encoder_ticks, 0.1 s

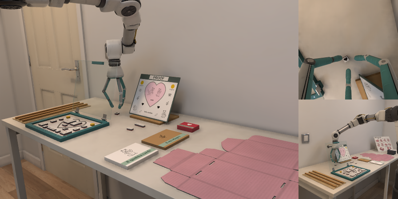R joints 87 73 -120 74 -81 58 -75, 465 -540 46, 0 0 -100, -28 -96 0, 40, tips 0 -26 200, 22 14 200, -22 13 200. Torso joints 497. Base. Camera -887 -423 394, 95 -20 -23, -22 -98 -4
3041,2880,682,2893,1121,2712,1199,40,0,-26,200,22,14,200,-22,13,200,497,0,0,2048

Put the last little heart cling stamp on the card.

3035,2878,684,2892,1122,2704,1200,40,0,-26,199,23,14,200,-22,13,200,498,0,0,2048
